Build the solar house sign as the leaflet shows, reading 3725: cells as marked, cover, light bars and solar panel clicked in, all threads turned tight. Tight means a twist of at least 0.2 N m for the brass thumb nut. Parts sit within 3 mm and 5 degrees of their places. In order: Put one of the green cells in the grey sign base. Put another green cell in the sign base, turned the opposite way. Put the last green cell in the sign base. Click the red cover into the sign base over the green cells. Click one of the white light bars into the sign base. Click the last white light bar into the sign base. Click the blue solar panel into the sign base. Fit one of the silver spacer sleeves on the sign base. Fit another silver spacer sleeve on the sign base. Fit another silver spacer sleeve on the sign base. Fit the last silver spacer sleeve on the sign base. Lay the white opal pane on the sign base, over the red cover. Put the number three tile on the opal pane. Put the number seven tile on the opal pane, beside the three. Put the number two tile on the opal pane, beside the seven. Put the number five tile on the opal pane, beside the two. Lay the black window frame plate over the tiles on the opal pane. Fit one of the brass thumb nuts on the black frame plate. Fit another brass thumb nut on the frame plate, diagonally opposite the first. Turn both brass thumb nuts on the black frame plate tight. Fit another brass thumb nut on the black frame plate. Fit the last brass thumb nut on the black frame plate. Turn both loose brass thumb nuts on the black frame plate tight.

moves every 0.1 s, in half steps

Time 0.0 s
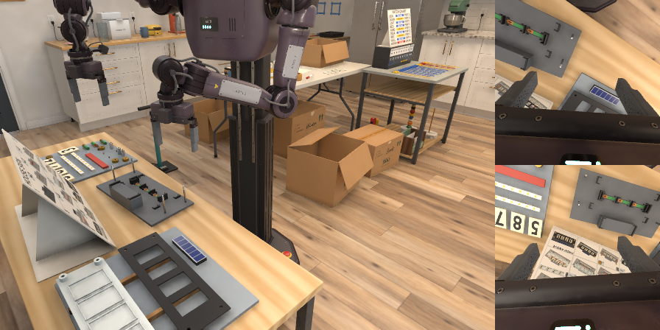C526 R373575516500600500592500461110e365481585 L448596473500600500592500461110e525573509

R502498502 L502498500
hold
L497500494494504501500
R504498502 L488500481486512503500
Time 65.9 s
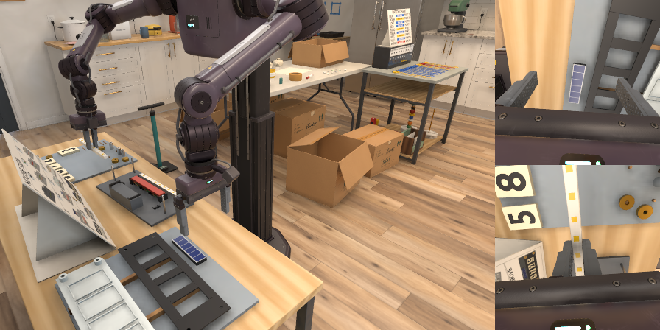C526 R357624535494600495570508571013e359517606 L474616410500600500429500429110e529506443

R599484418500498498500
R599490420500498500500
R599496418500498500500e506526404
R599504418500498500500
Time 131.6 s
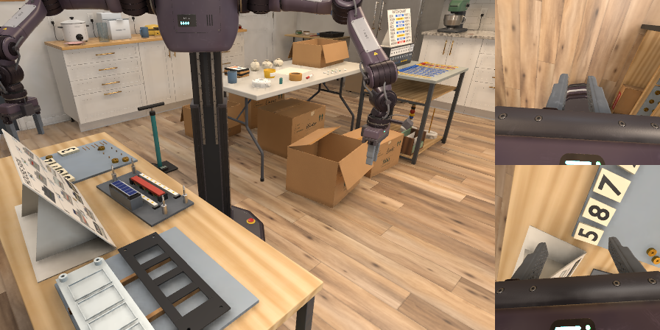C526 R310607517501600500532500595085e324500580 L603626505500600500436500423026e582507558

R392540471500502502500
R412550452e516544405
R436558448e527546396
R458558454
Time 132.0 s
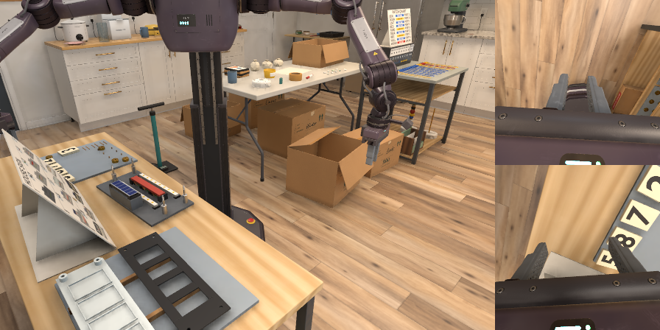C526 R291619507501600500533499594085e328508562 L603626504500600500436500423026e582507558

R478550472
R495540490
R500522498
hold
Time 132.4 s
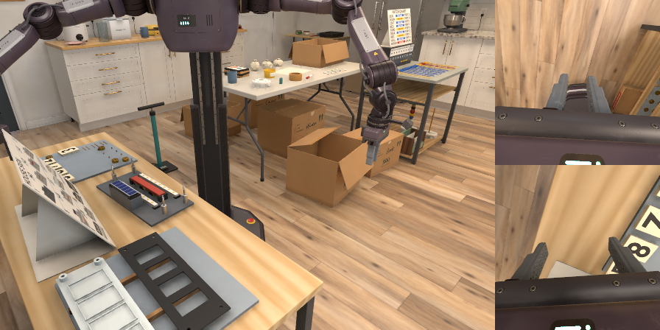C526 R290626505500600500533500595085e333516552 L603626505500600500436500423026e582507558

hold
hold
hold
hold
R504500500
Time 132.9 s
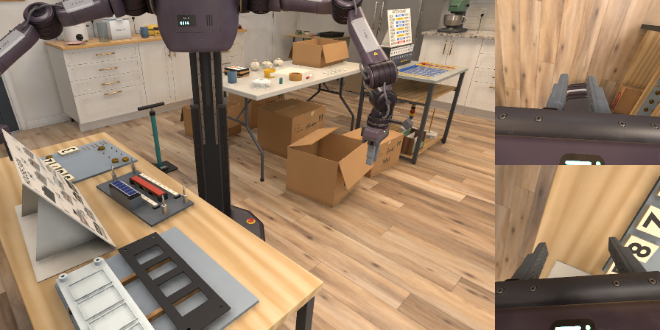C526 R290626504500600500533500595085e333516552 L603626504500600500436500423026e582507558

L502500502
R504498502
hold
hold
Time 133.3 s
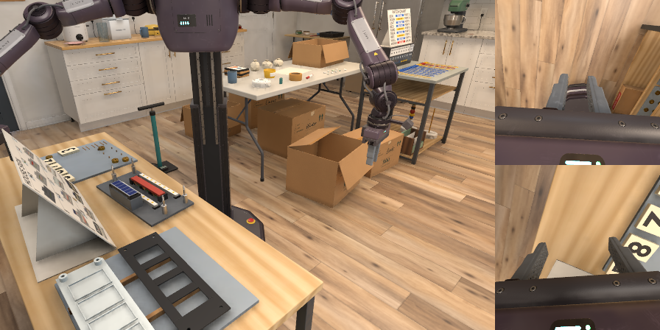C526 R290626504500600500533500595085e332516552 L603626505500600500436500423026e582507558

hold
B500501499
B500503495
B500507489
B500511482
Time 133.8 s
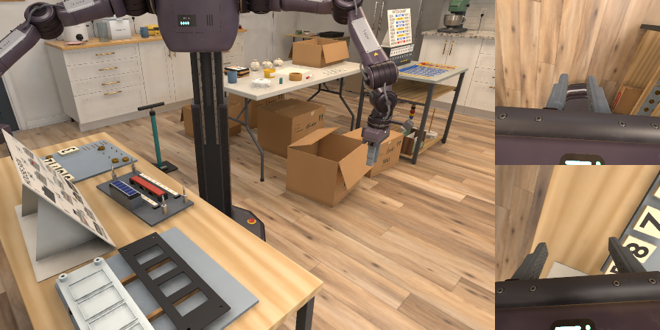C526 R290626507500600500534500594085e333516554 L603626502500600500435500424026e583507556

B500515476
B501518470
B501522464
L502500502 B501525458
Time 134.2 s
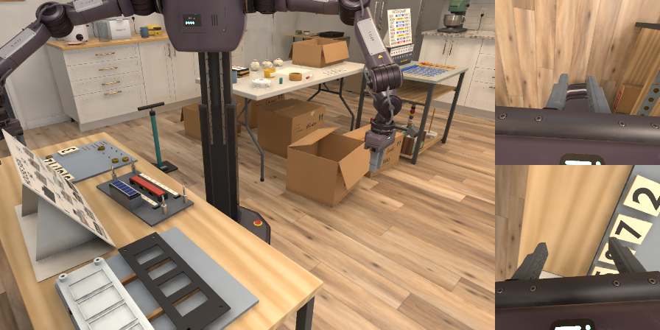C526 R290626522500600500542500591085e337516565 L601626489500600500428500431026e586507545

B501528452
B502531448
B502535443
B502537438
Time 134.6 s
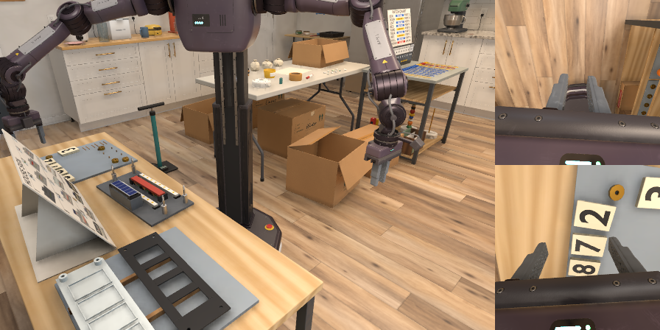C526 R293626549500600500556500583085e347516584 L595626467500600500418500443026e589507524

B502539434
B503542431
B503544427
B504545424
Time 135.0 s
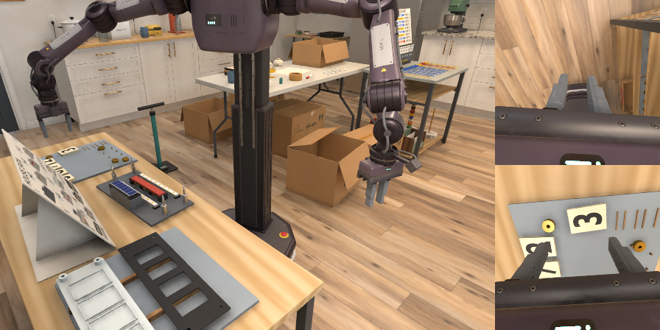C526 R304626582500600500572500569085e364516605 L582626439500600500408500462026e588507496

B504547421
B504549419
R502498500 B504549418
B504549417
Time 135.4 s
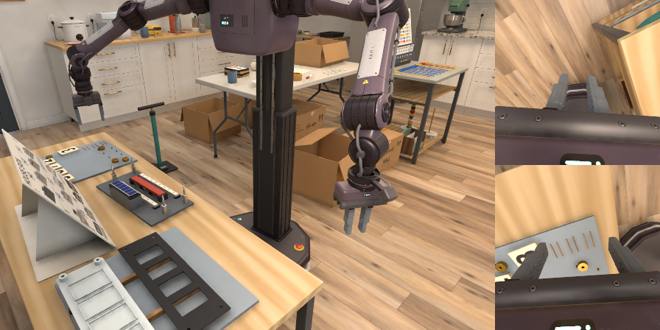C526 R325626618500600500587500549085e389516625 L560626410500600500401500485026e579507464

B504550417
B504550417
B504550416
B504549417
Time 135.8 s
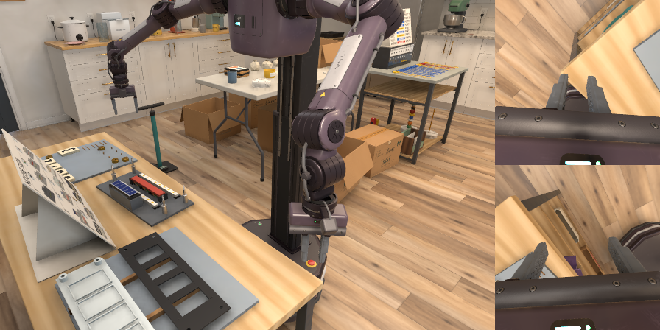C526 R356626648500600500597500525085e419516639 L530626387500600500401500511026e562507434

B504548419
B503547421
B503546424
B503545426
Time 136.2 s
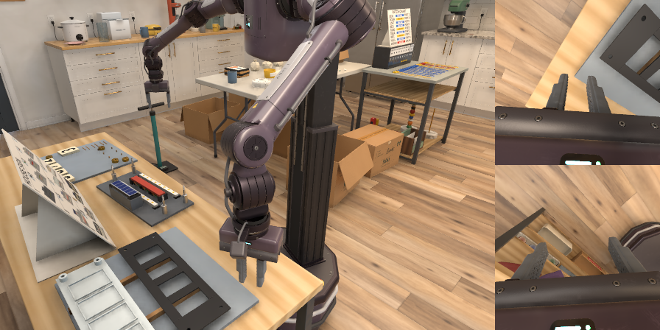C526 R391626668500600500600500501085e451516644 L496626373500600501406500535026e540507411

B503542429
B503540433
B503538437
B502535441
